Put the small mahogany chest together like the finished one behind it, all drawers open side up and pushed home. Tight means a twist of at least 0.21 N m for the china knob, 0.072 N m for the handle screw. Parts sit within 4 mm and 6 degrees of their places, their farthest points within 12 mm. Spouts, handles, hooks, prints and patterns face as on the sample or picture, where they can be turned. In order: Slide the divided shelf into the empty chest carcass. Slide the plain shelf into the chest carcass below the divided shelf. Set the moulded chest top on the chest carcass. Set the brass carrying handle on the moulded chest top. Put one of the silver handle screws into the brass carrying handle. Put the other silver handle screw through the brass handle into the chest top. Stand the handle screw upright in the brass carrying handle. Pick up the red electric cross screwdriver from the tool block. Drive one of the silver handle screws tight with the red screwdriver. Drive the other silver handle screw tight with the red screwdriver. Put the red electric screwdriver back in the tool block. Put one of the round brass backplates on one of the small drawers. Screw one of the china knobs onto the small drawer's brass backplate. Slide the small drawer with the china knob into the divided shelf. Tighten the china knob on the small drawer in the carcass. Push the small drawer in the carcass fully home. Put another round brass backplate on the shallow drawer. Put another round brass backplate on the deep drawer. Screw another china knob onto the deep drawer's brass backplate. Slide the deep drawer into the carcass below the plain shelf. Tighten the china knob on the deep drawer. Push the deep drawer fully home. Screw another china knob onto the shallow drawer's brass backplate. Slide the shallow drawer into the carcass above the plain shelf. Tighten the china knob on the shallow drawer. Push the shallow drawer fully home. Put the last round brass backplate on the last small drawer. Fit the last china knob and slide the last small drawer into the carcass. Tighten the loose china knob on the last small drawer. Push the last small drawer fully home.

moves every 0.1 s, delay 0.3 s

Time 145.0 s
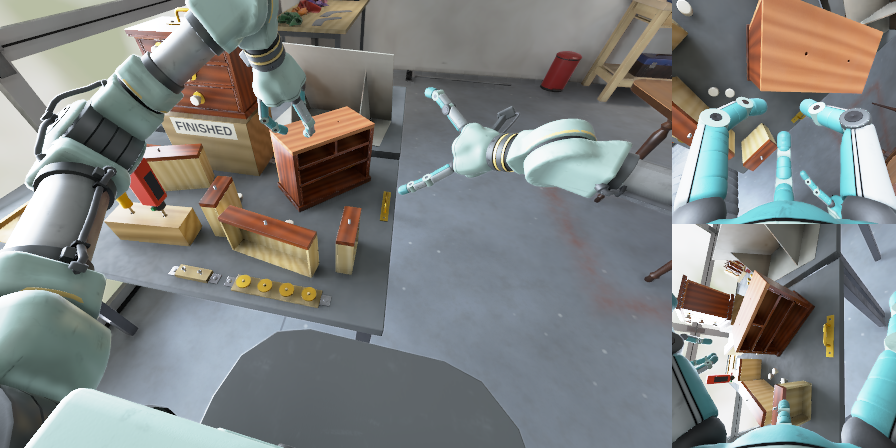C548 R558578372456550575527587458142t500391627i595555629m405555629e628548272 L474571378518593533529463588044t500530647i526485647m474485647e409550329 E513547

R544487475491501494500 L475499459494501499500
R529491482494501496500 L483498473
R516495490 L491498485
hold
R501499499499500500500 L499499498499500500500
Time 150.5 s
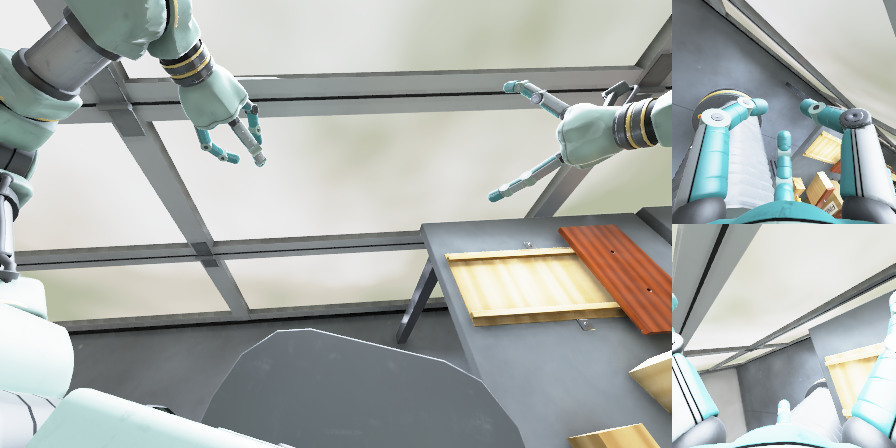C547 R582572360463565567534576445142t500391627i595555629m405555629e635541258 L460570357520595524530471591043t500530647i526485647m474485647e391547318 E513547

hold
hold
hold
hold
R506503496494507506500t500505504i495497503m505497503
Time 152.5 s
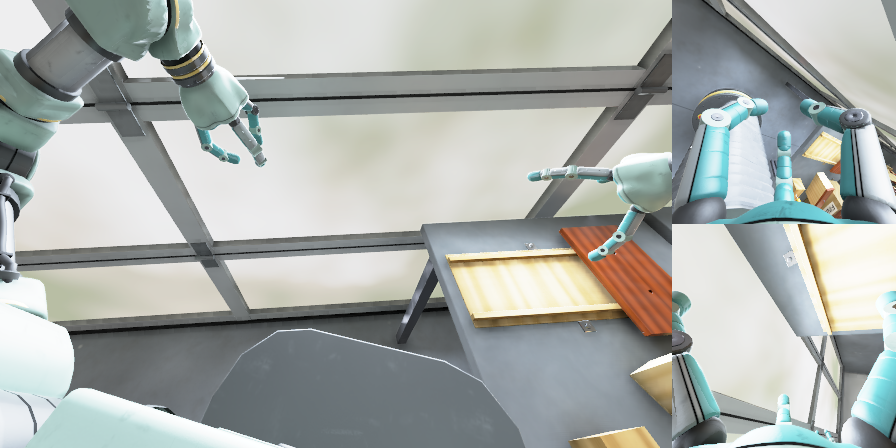C547 R619595343478589540410498457142t500398633i588551634m411551634e638538249 L460570357520595524530471591043t500530647i526485647m474485647e391547318 E513547

R540522480481548509500e500510507
R540523480482549508500
R540523480483550506500e499512508
R540523480484550504500e498510511
R539522480485550503500e498513512
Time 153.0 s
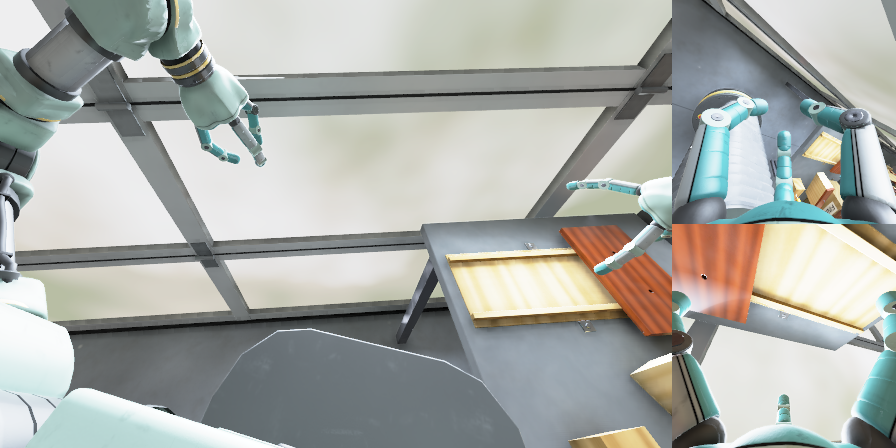C547 R634605335486595527404480520142t500398633i588551634m411551634e638539249 L460570357520595524530471591043t500530647i526485647m474485647e391547318 E513547

R539522480486550501500e497511514
R537523480486550500500e496515515
R535524481487548499500
R530522484490542498500
R523518487492534497500e495514513
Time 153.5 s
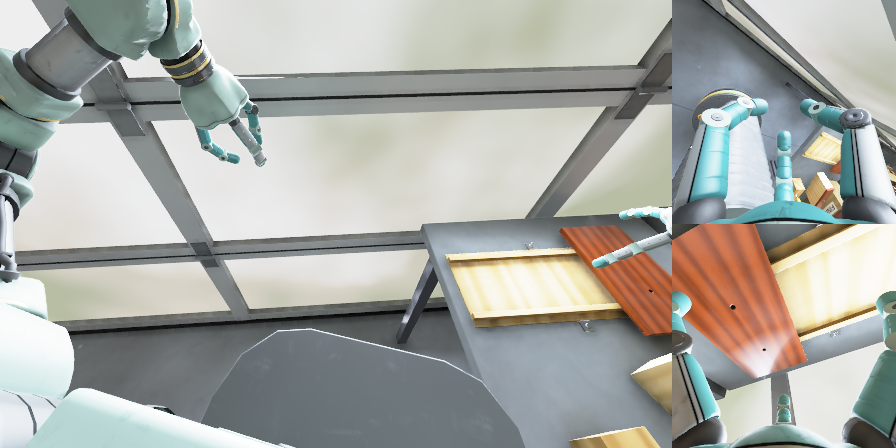C547 R652615327494599512444487582142t500398633i588551634m411551634e638544253 L460570357520595524530471591043t500530647i526485647m474485647e391547318 E513547

R514511492495522497500e496511510
Re497508507
hold
hold
hold
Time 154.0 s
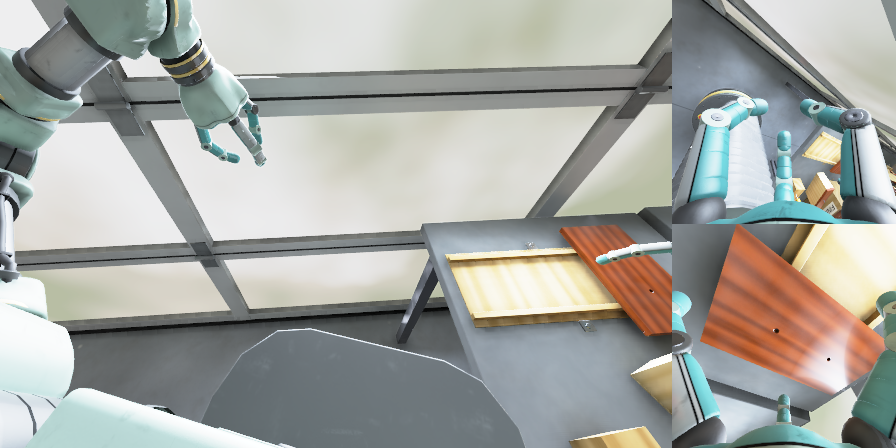C547 R662623321500600500492500600142t500398633i588551634m411551634e636548257 L460570357520595524530471591043t500530647i526485647m474485647e391547318 E513547

hold
hold
R498498498
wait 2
R499498499
hold
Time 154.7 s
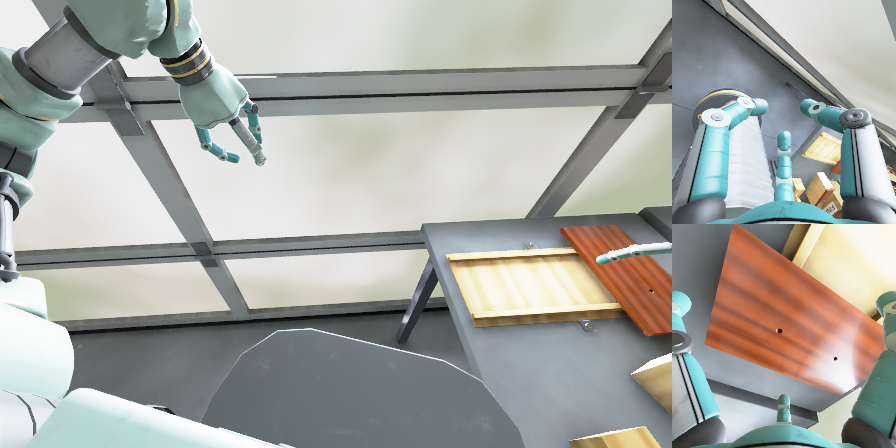C547 R663623321500600500494500600142t500398633i588551634m411551634e636548256 L460570357520595524530471591043t500530647i526485647m474485647e391547318 E513547

hold
R499509499
R499519499
R499526499
R499523500
R499515500501500500500
R499506499
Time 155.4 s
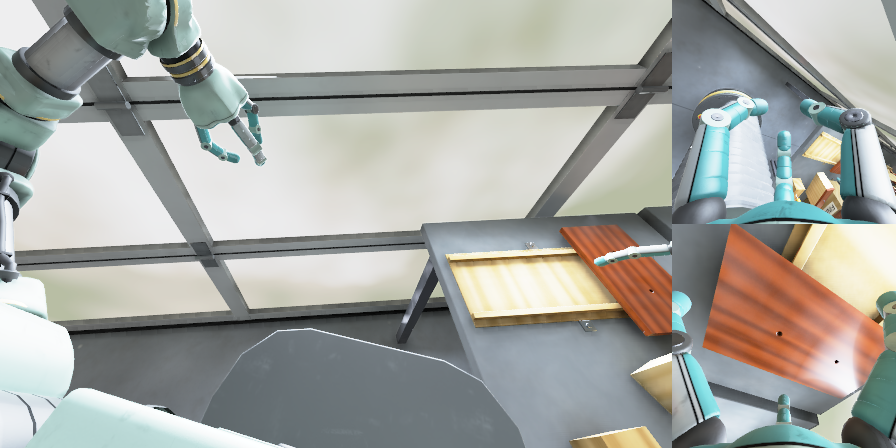C547 R662627321500600500494500600142t500398633i588551634m411551634e636551257 L460570357520595524530471591043t500530647i526485647m474485647e391547318 E513547

hold
hold
hold
hold
Rt500506505i495497504m503498502
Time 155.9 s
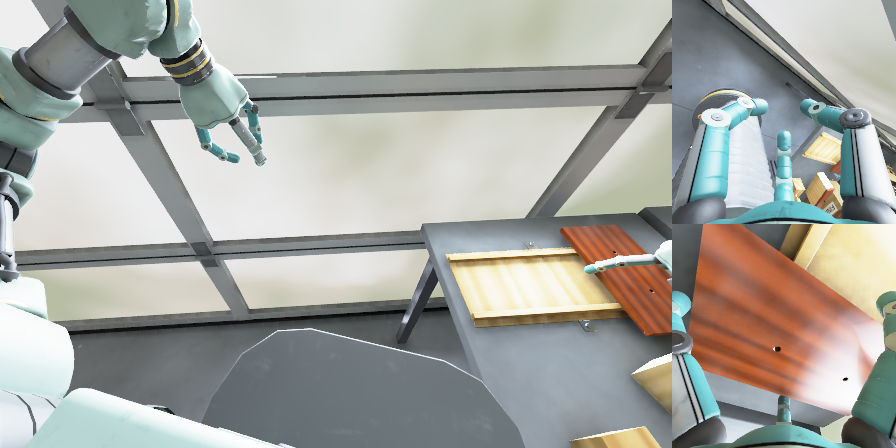C547 R662632321500600500494500600142t500398633i588551634m411551634e636553258 L460570357520595524530471591043t500530647i526485647m474485647e391547318 E513547

hold
Rt500506505m503499502
Rt500501500i495497504m503499502
Rm506497504
Ri496498503m505497504
Ri496498503m504497504
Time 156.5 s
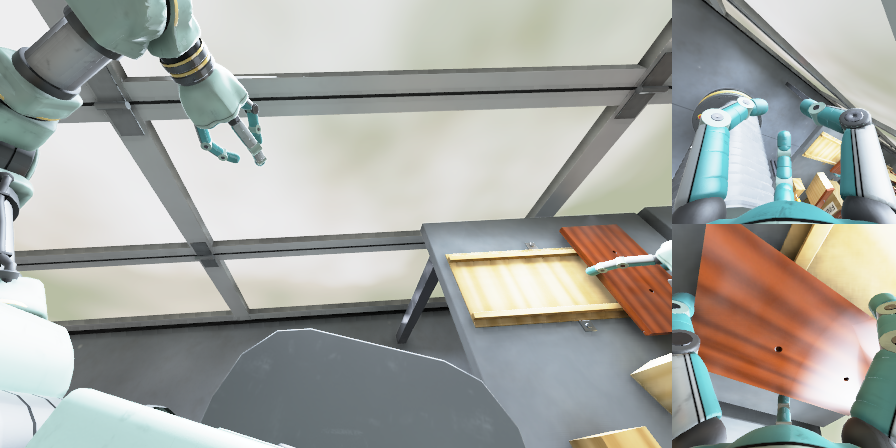C547 R662632321500600500494500600142t500403638i583548637m414549636e636553258 L460570357520595524530471591043t500530647i526485647m474485647e391547318 E513547

Rt500504502i495497503m505498503
Rt500511506i485491507m515492507
Rt500519508i474485509m526486509
Rt500519508i471485510m528485510
Ri471487509
Ri470488509m527489509
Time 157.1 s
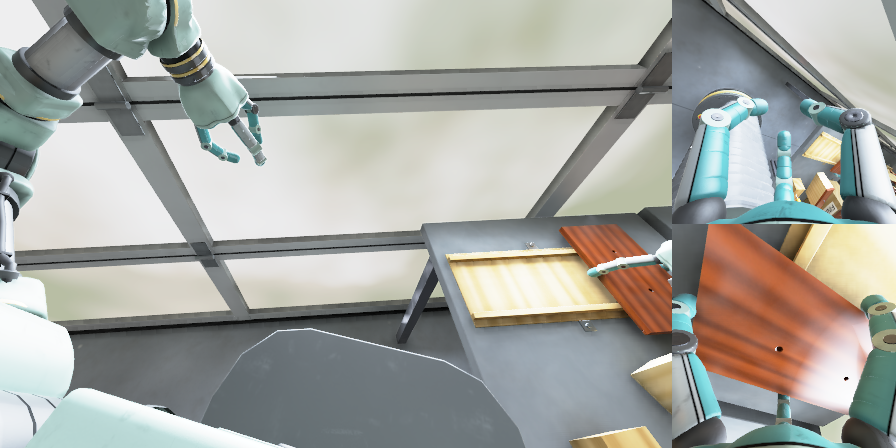C547 R663632321500600501494499600142t500406638i579544641m419545640e636553258 L460570357520595524530471591043t500530647i526485647m474485647e391547318 E513547

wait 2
Ri470489509m528489509
R499499500
R499492500
R500483501
R503475508t500512505i469489509m529490509
R505471517t500509503i468490508m531491509
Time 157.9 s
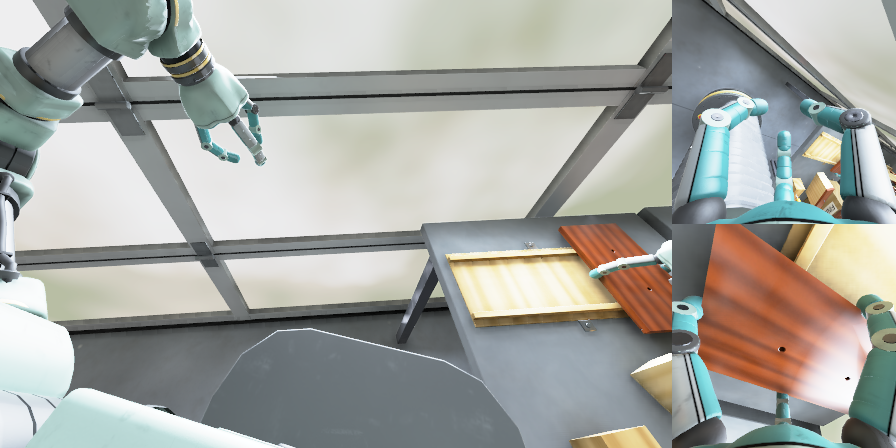C547 R663631321500600500494500600142t500410641i578542641m420543640e636553258 L460570357520595524530471591043t500530647i526485647m474485647e391547318 E513547

R497472529
R485476535t500507502i467491508m532492509
R468481529m533492509
R454486516e496483505
R446490500t500506502i468492508
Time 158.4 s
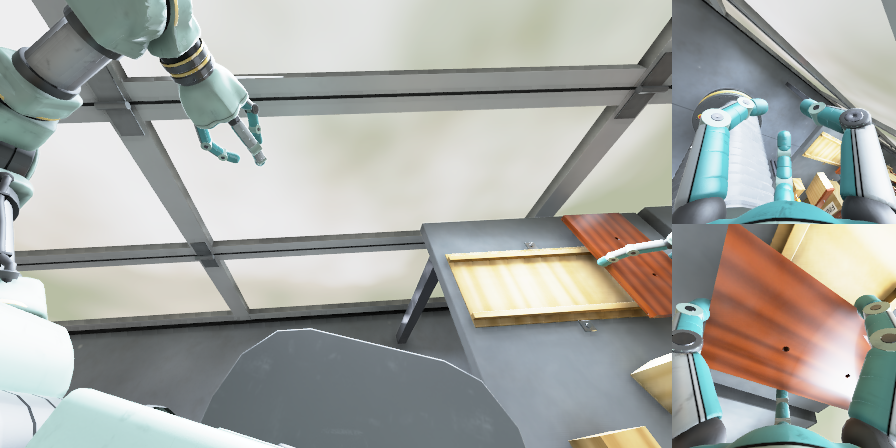C547 R662622329499600500494500600142t500414642i577542642m420542641e632550266 L460570357520595524530471591043t500530647i526485647m474485647e391547318 E513547

R443492489m533493509
R443494482t500505502
R444495478i467493508
R446496475t500504502
R449497472m533494509
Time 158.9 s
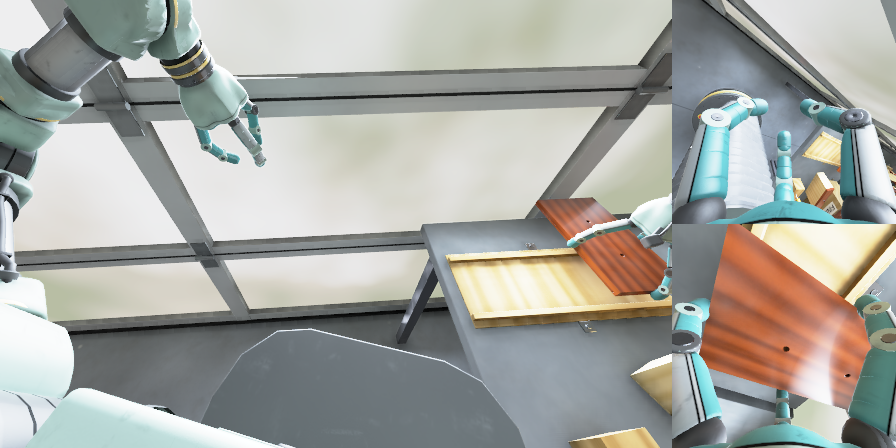C547 R642619331500600500494500600142t500414642i577542642m421543641e633543262 L460570357520595524530471591043t500530647i526485647m474485647e391547318 E513547

R457497473t500504501i466493508
R466497476t500503501m534494509
R479497484i466494508
Rt500502501
Ri465494508
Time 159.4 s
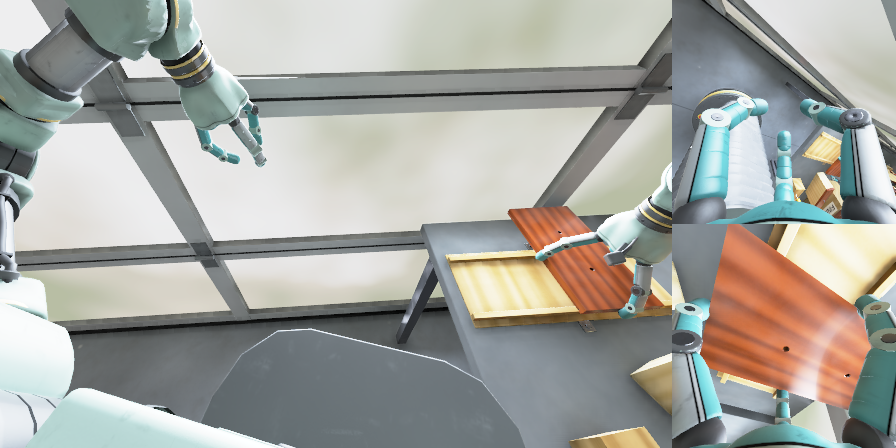C547 R623618321500600501494500600142t500414642i577542642m421543641e637540253 L460570357520595524530471591043t500530647i526485647m474485647e391547318 E513547

hold
Rt500501500m535495508
Ri464494508
R499496498 L499497498
R499493498t500501500i464495508m536495508e498492503 L499493499e502496501
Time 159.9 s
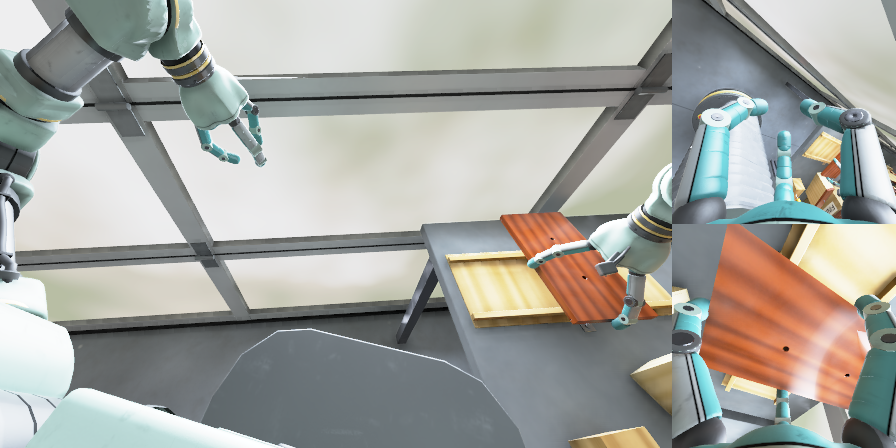C547 R620618319500600500494500600142t500413642i577542642m421543641e637540252 L460570357520595524530471591043t500530647i526485647m474485647e391547318 E513547

R500486499t501500500e498486503 L499487499e502490501
R500479499i463495508e498481503 L499480499e502483502
R500472500e499478502 L499474499e502477502
R499470499e499475502 L500471498e502474502
R499471499t500513505i473487508m526488508e499474503 L500471498e502474502
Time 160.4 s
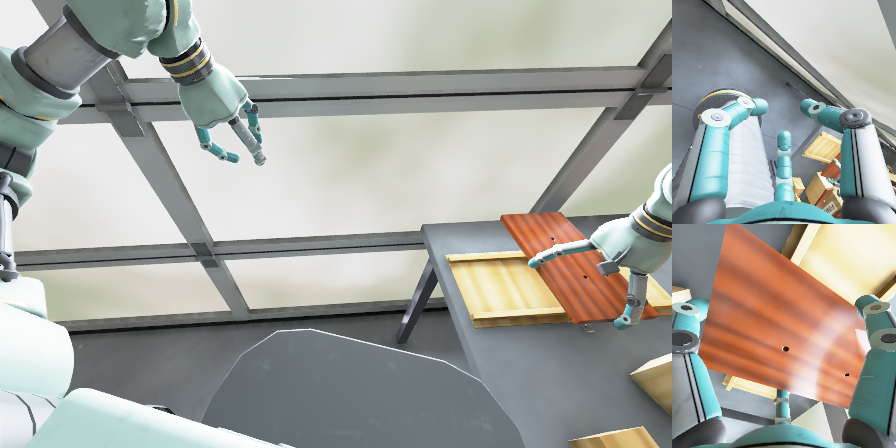C548 R620617318500600500494500600142t500412641i577542642m421543641e637537252 L460569357520595524530471591043t500530647i526485647m474485647e391545318 E513547

R499471499e499473503 L500472498e502474502
R499470499m527488508e499473503 L499471499e502473502
R500470499i472489508m527489508e499472503 L499471499e502473502
R500470498t500512504i470489508m527489508e499472503 L499471499e502473502
R500472498t500521507i476487502m524487505e499472503 L500471499e502473502
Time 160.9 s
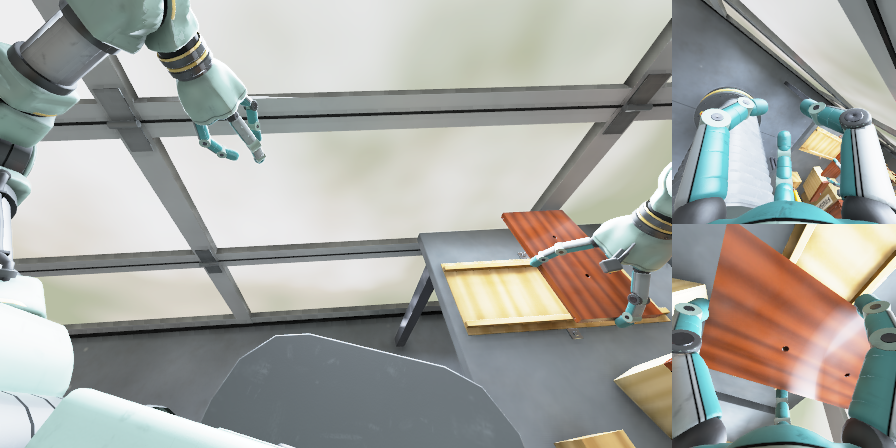C547 R619616319500600500494500600142t500415643i578540642m421541641e637537252 L460568357520595524530471591043t500530647i526485647m474485647e391544318 E513547

R500472499t500520505i481489500m520489502e499473503 L500471499e502473502
R500504499t500518502i484490497m518490499e499499506 L500505499e499502501
Rt500518496i483490492m518490492e499513504 L499514499e501515501
R499518498t500529490i478487487m523487487e499521502 Le502522502
Rt500526491i481489490m519489489
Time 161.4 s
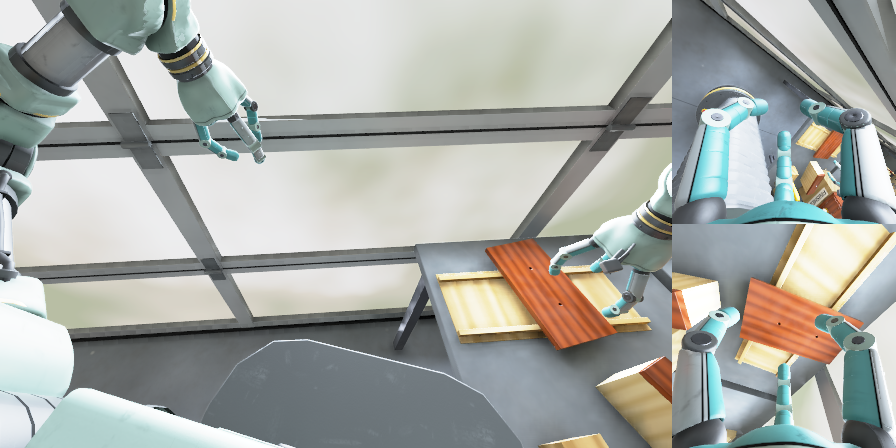C547 R620617319500600501493499600074t500445651i534520650m464521651e637539252 L460569357520595524530471591043t500530647i526485647m474485647e391546318 E513547

Rt500526492i481489492m519489491
Rt500495503i510505507m491505506
Rt500495505i509505508m492505508
Rt500496505i507504507m493504507 B496499499
Rt500502501i500500502 B488496496
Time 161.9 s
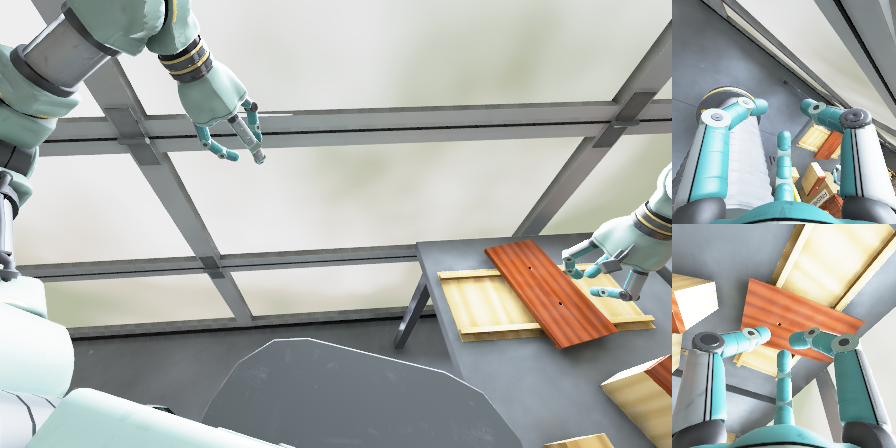C547 R620616318500600500494499600014t500479642i510506639m489506639e637538252 L460569357520595524530471591043t500530647i526485647m474485647e391546318 E513547

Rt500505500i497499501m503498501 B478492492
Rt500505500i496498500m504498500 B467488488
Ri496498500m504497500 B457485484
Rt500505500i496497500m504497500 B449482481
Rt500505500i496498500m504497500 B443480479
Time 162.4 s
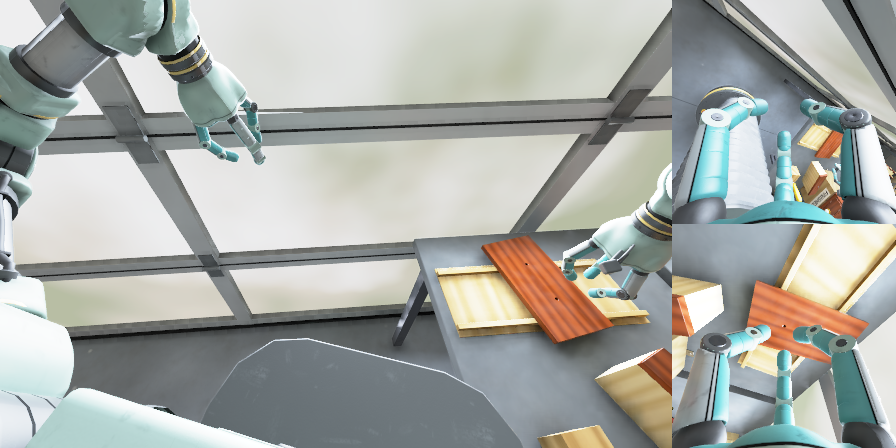C548 R620616317500600500494500600027t500476646i517510647m482510647e638538246 L460570356520595523530471591043t500530647i526485647m474485647e392546314 E513547

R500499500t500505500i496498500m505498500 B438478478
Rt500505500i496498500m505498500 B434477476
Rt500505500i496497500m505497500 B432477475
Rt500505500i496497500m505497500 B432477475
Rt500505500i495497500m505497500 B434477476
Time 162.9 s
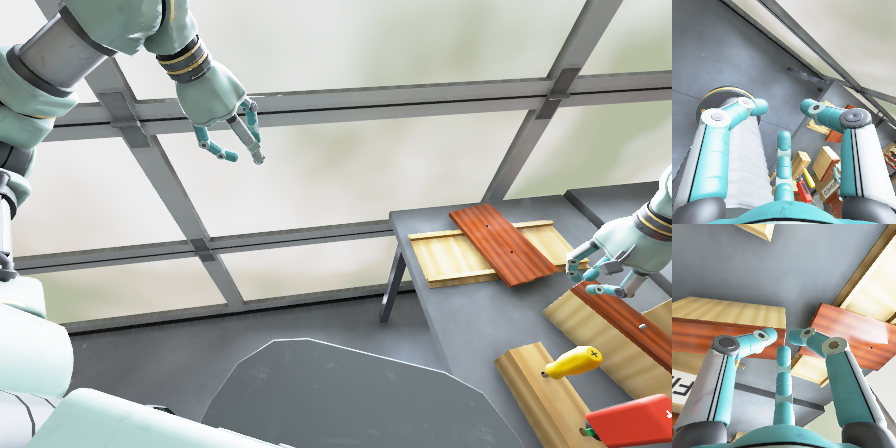C548 R619616318500600500494500600011t500484647i511506647m489506647e637538251 L460569356520595524530471591043t500530647i526485647m474485647e391546317 E513547

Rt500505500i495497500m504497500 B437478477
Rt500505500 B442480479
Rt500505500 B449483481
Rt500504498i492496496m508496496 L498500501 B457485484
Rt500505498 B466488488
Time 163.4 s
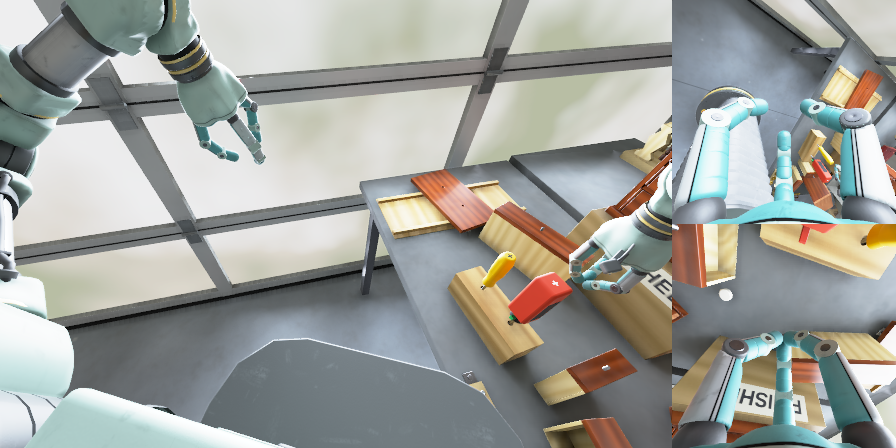C547 R620616319500600501494499600000t500490647i507503648m493503648e637538249 L460569357520595524530471591043t500530647i526485647m474485647e392546317 E513547

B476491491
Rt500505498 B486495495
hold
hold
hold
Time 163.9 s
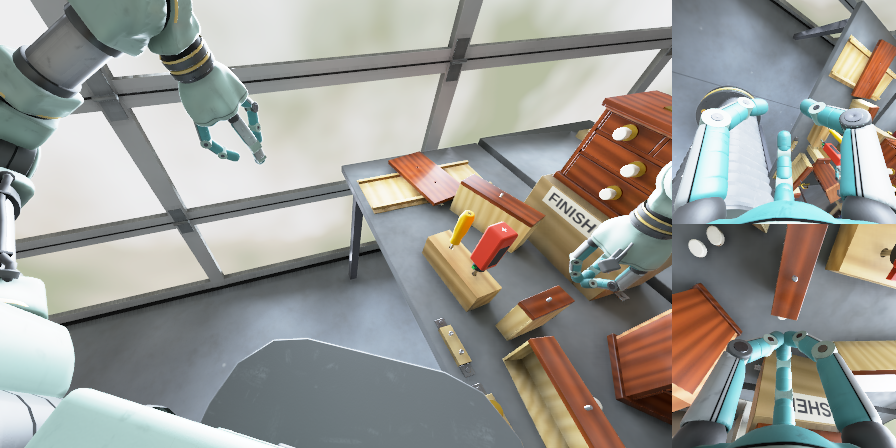C547 R620616320500600501494499600000t500492648i506503648m494503648e636539254 L460569358520595524530471591043t500530647i526485647m474485647e392547320 E513547

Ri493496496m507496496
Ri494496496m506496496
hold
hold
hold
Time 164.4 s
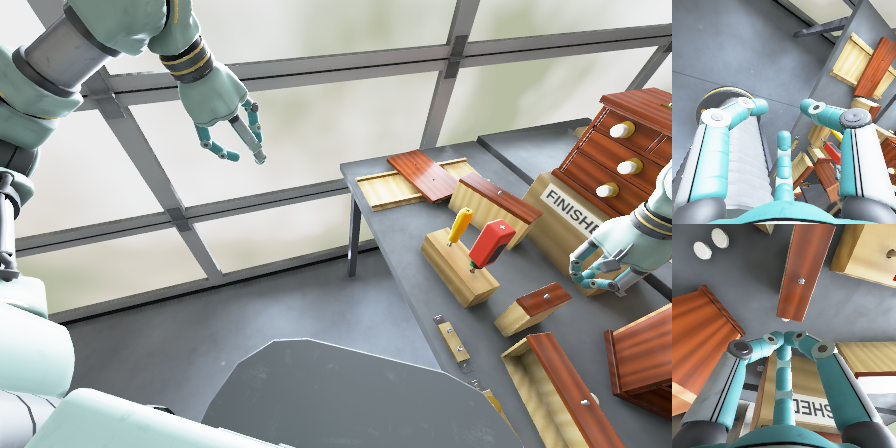C548 R620616318500600500494500600000t500492648i506503648m494503648e637538251 L460569356520595524530471591043t500530647i526485647m474485647e392546317 E513547

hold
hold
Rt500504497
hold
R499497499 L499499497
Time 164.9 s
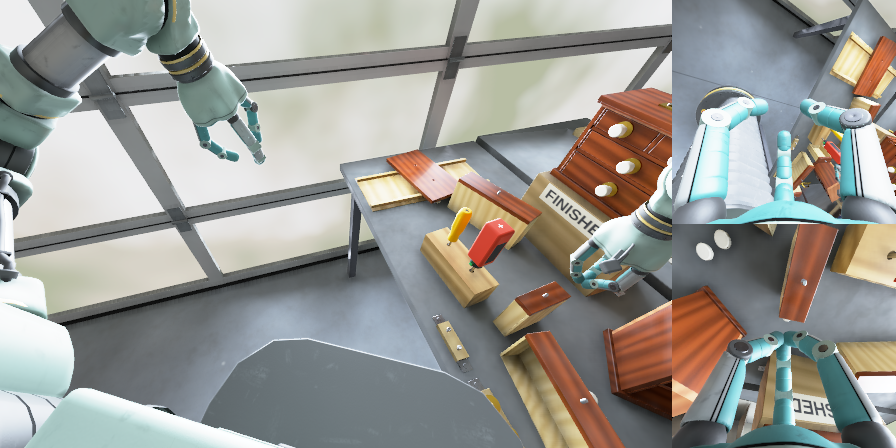C547 R620616319500600500494500600000t500492648i506503648m494503648e637538252 L460569357520595524530471591043t500530647i526485647m474485647e392546318 E513547

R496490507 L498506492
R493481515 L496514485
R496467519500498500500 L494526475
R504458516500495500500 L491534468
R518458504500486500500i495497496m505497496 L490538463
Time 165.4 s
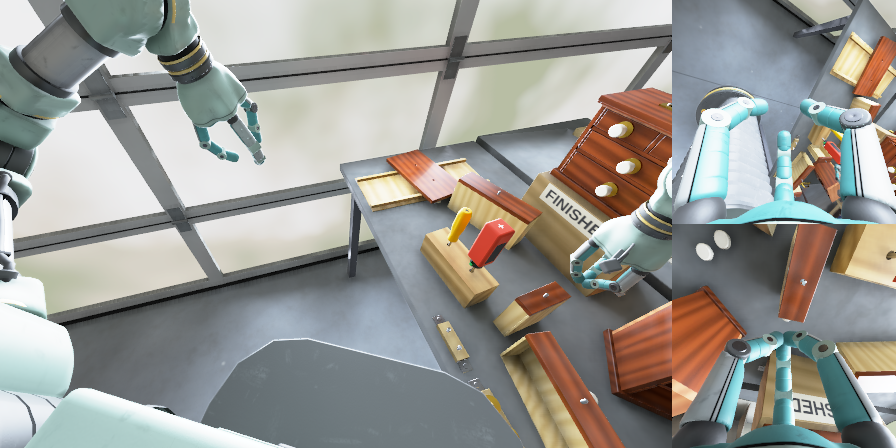C547 R619614321500600500494499600000t500491647i506503648m494503648e636537254 L460571355520595524530471591043t500530647i526485647m474485647e390547317 E513547

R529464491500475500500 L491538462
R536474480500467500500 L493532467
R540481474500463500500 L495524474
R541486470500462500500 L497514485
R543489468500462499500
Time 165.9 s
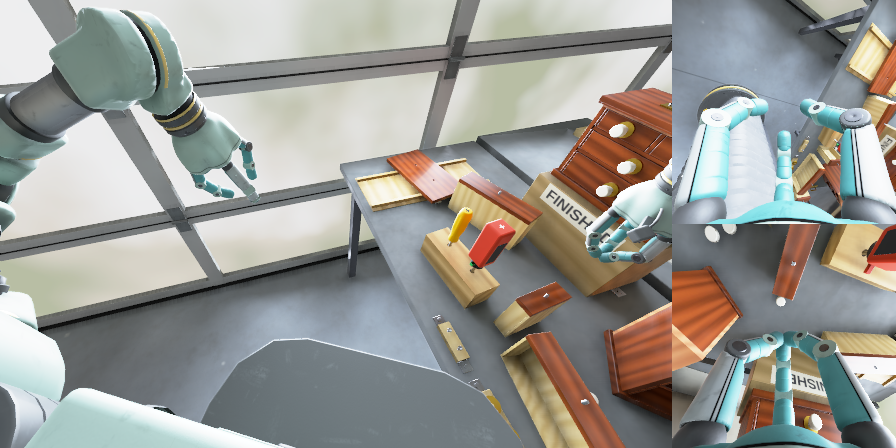C547 R625600323500600500475500597000t500492647i506503647m494503647e636533251 L457585342520595524530471591043t500530647i526485647m474485647e382555309 E513547

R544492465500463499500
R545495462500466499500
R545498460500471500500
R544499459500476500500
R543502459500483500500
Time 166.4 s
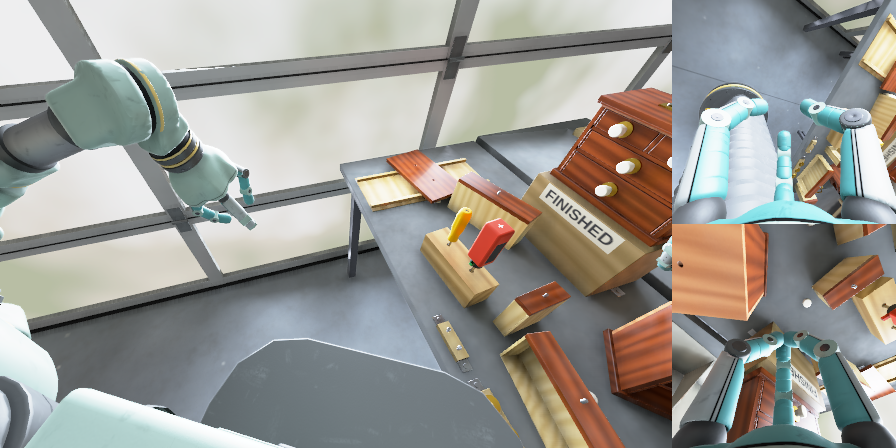C547 R642595311500600500429499570000t500492647i506503647m494503647e641539238 L456590338520595524530471591043t500530647i526485647m474485647e379557307 E513547

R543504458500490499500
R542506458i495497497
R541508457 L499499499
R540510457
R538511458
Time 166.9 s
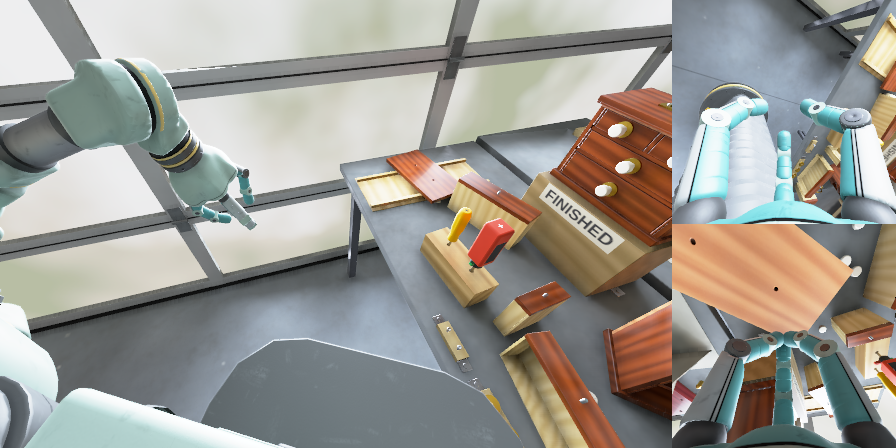C547 R661596294499600501412499548000t500492647i506503647m494503647e643546224 L456590338520595524530471591043t500530647i526485647m474485647e379557308 E513547

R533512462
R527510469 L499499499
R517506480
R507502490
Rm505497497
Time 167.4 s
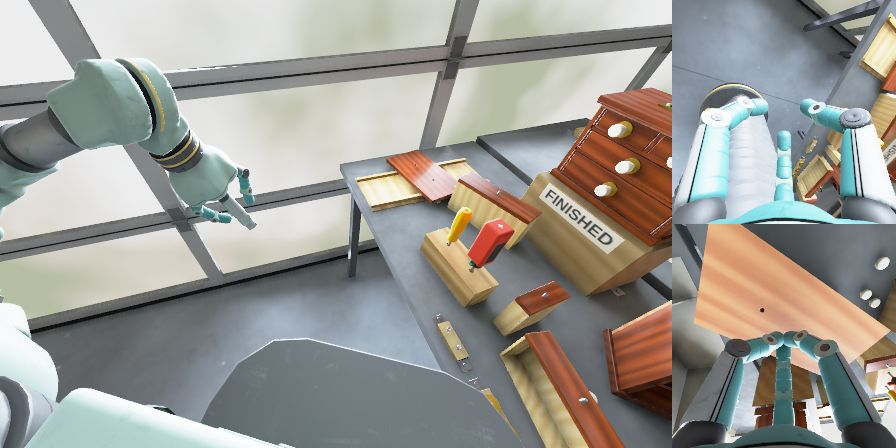C547 R677601277500600501412499547000t500492646i506503647m494503647e644551214 L455590338520595524530471591043t500530647i526485647m474485647e379557308 E513547

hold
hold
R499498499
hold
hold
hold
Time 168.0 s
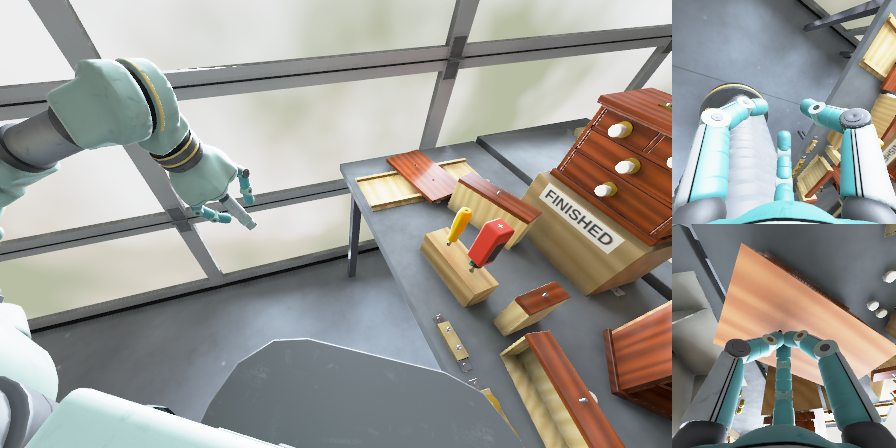C547 R681603273500600501412500547000t500492646i506503647m494503647e644551213 L456590338520595524530471591043t500530647i526485647m474485647e379557308 E513547

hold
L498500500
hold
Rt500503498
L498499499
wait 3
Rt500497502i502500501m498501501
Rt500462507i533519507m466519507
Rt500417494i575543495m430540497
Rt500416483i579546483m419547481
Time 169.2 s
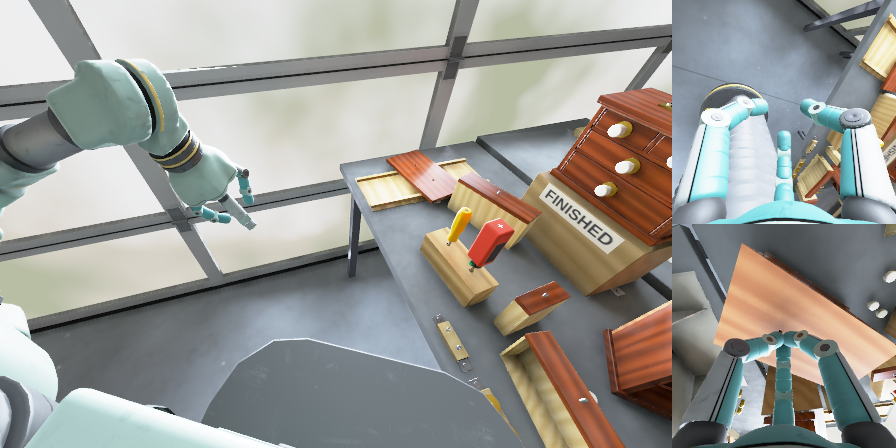C547 R681603273500600501412500547004t500489648i508504648m492504648e644551213 L455590338520595524530471591043t500530647i526485647m474485647e379557307 E513547

Rt500445478i556533475m445532478
Rt500474483i526515481m474516483
Rt500488490i511507489m488507489
Rm494504494
hold
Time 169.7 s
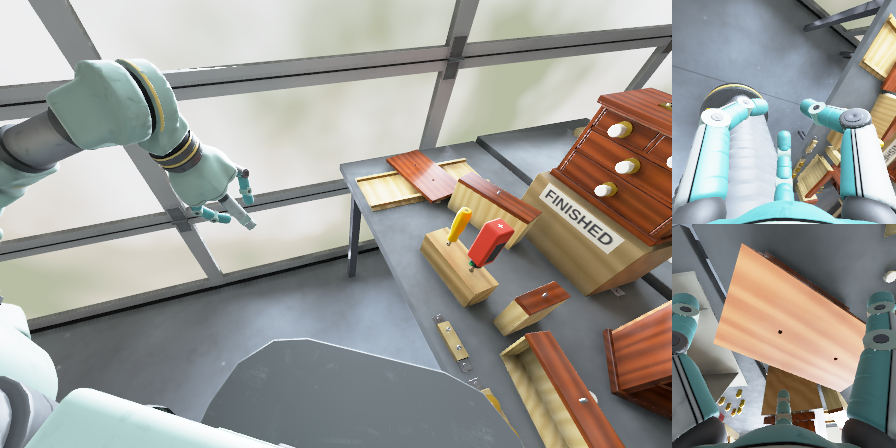C547 R681603273500600501412500547142t500398634i593553632m408552633e644551213 L455590338520595524530471591043t500530647i526485647m474485647e379557307 E513547

hold
Rm500500499
R496494500
R490484503
R479475509
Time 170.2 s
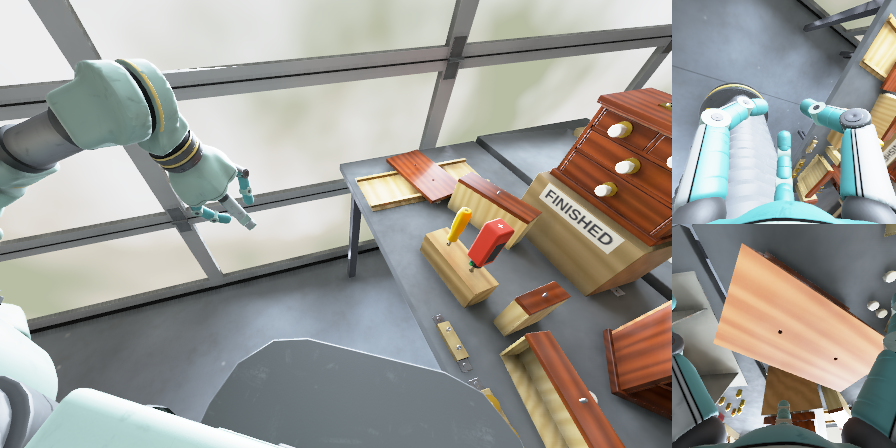C547 R681603273500600501412500547142t500390627i596555628m404555629e644551213 L455590338520595524530471591043t500530647i526485647m474485647e379557307 E513547

R465469516
R452471523e499488509
R441478528
R436486531i499500500
R433494532
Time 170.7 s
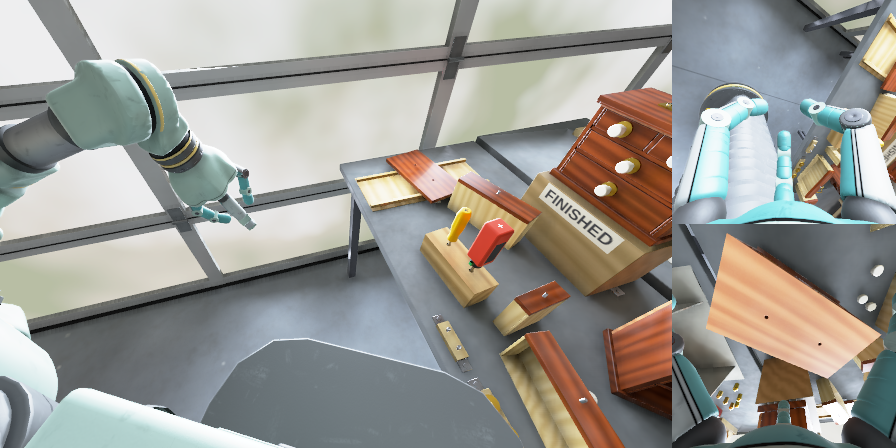C547 R671594278500600501412500547142t500390627i596555628m404555629e643549214 L455590338520595524530471591043t500530647i526485647m474485647e379557308 E513547

R434499531
R437502529
R445502525
R456501520
R470500513
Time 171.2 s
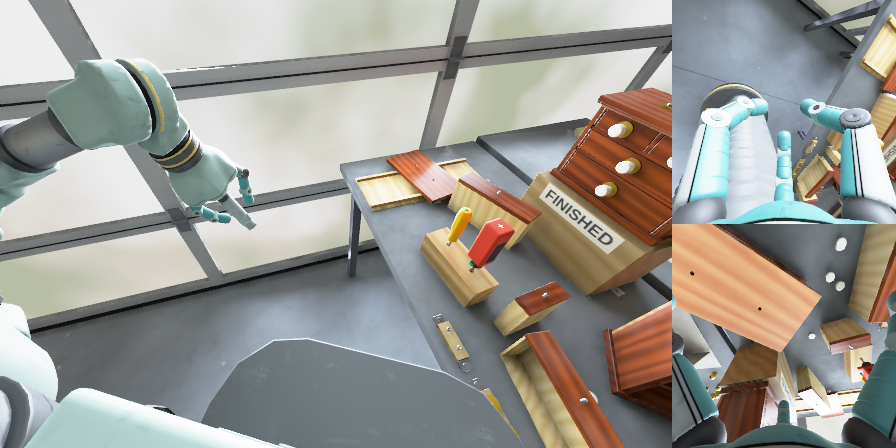C547 R645592291501600500412500547142t500390627i594554630m404555629e643545222 L455590338520595524530471591043t500530647i526485647m474485647e379557307 E513547

R483499507
hold
hold
hold
hold
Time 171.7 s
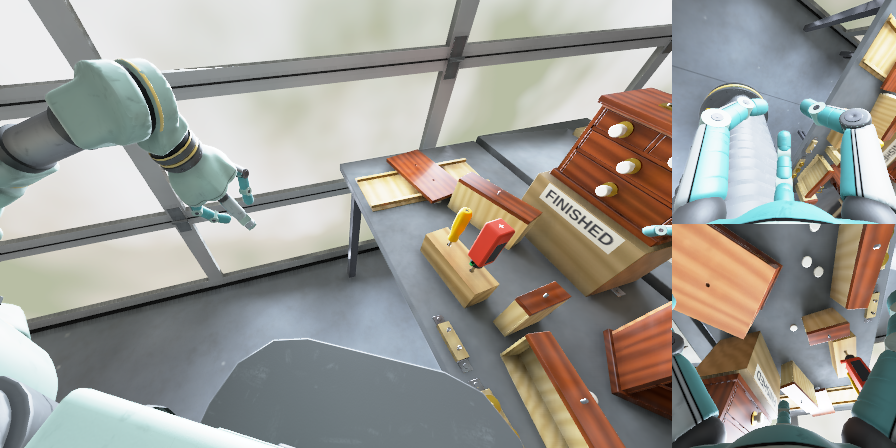C547 R632592297500600500412500547142t500390627i593554630m404555629e643542228 L455590338520595524530471591043t500530647i526485647m474485647e379557307 E513547

hold
R500499499
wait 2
R500497499e499494503 L499497499
R500492499e499490502 L499492499e501495501
R500483499e499483502 L499484499e501488501
R499475498e500478502 L499475499e502480502
R499468498e500473503 L500469499e502473502
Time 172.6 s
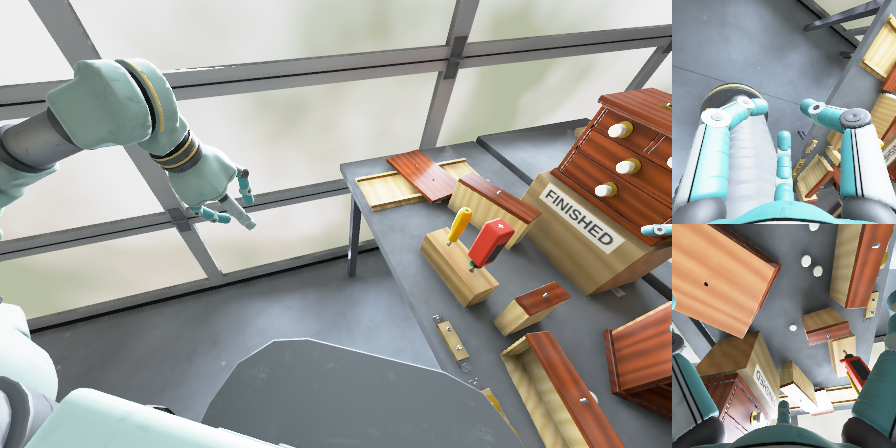C547 R633592297500600500412500547142t500390627i593554630m404555629e643541228 L455590338520595524530471591043t500530647i526485647m474485647e379557307 E513547

R499466499e500470503 L500467499e502470502
R499467499e500469503 L500468499e501470501
R499469499e500469503 L499469499e501471501
R499471499e500469502 L499470499e501472501
R499471499e500470502 L499471499e501472501
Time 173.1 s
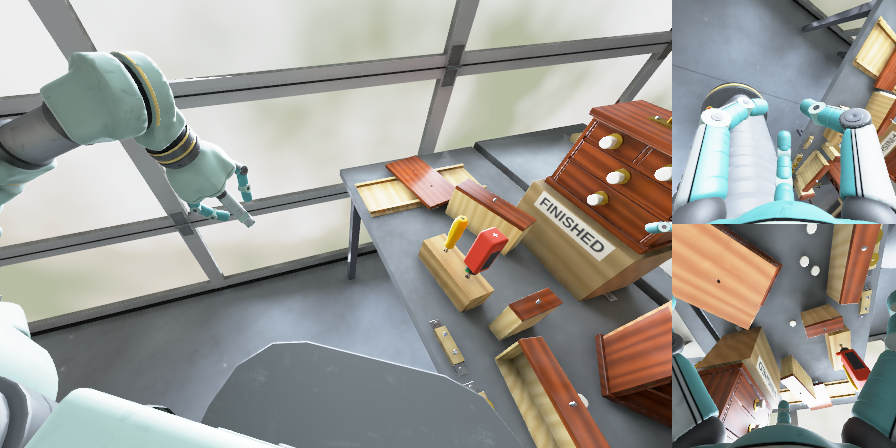C547 R633590297500600501412500547142t500390627i593554630m404555629e643540228 L455588338520595524530471591043t500530647i526485647m474485647e379555308 E513547

R499470499e500470502 L499471499e501472501
R499472499e500471502 L500473498e501473501
R499478499e500474502 L500478498e500477500
R499487498
L499495499
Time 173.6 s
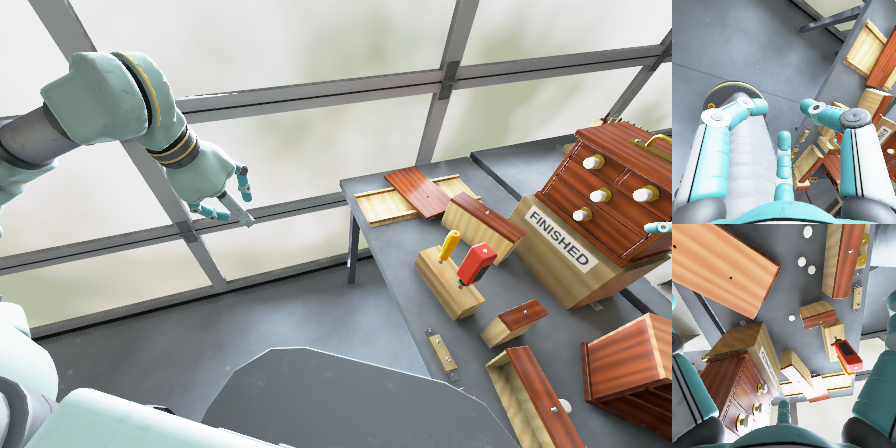C547 R633591297500600501412500547142t500390627i593554630m404555629e643540228 L455589338520595524530471591043t500530647i526485647m474485647e379556307 E513547

hold
hold
hold
hold
hold
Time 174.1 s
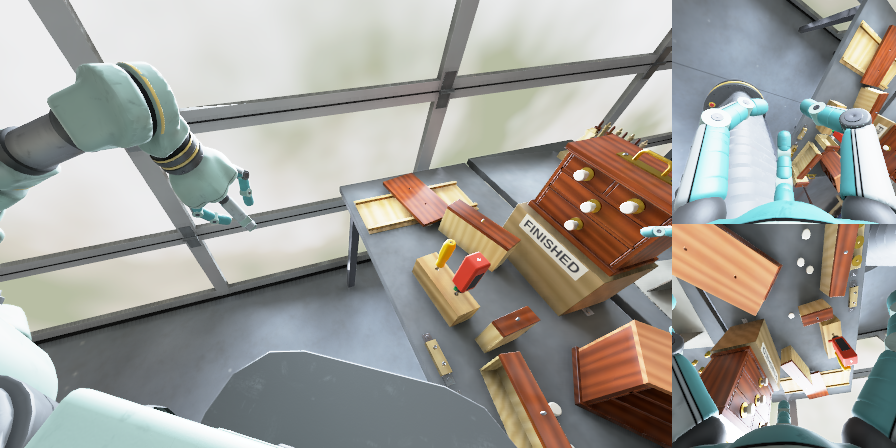C547 R633593297500600500412500547142t500390627i593554630m404555629e643541227 L455591338520595524530471591043t500530647i526485647m474485647e379558307 E513547

B501500501
B506501504
B513503509
B521504514
B528506519
R499499504 B535507524
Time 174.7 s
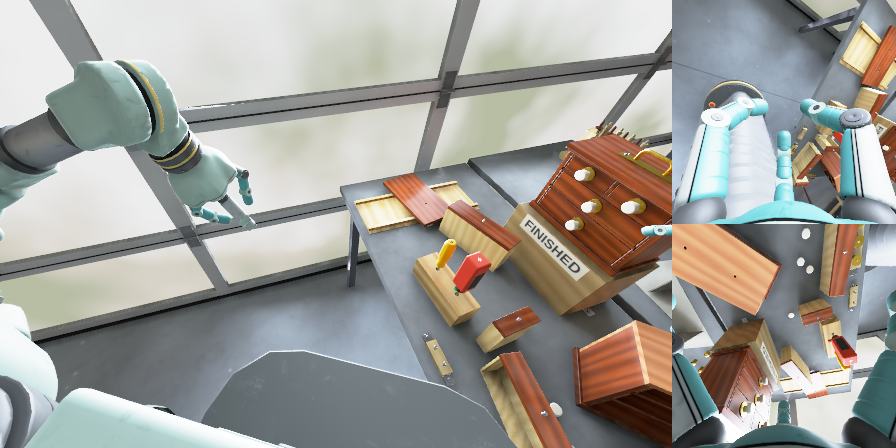C547 R633592298500600501412499547142t500390627i593554630m404555629e643541230 L455590338520595524530471591043t500530647i526485647m474485647e379558309 E513547

R499499502 B541509528
B546509531
B550511534
B554512537
B556512539
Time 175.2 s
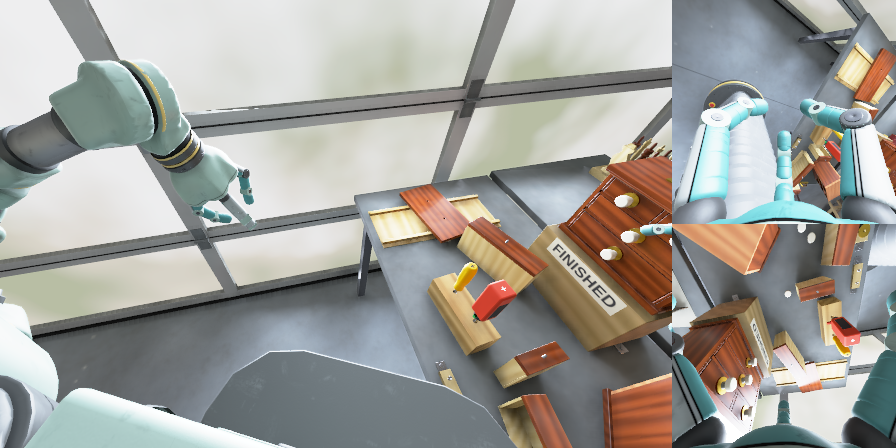C547 R633593298500600500412500547142t500390627i593554630m404555629e643541233 L455590339520595524530471591043t500530647i526485647m474485647e378558309 E513547

B557512539
B557513539
B557513539
B555512538
B552511536
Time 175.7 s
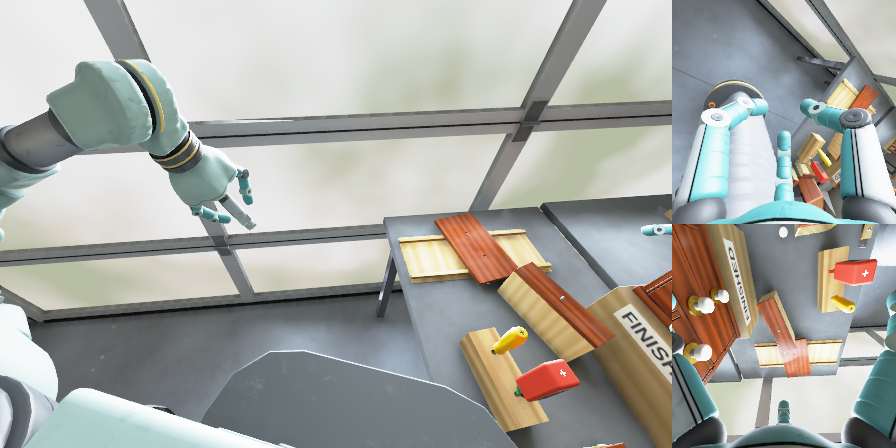C547 R633593297500600500412500547142t500390627i593554630m404555629e642541233 L455590338520595524530471591043t500530647i526485647m474485647e378558309 E513547

B548510533
B544509530
B538508526
B532507522
B525505517
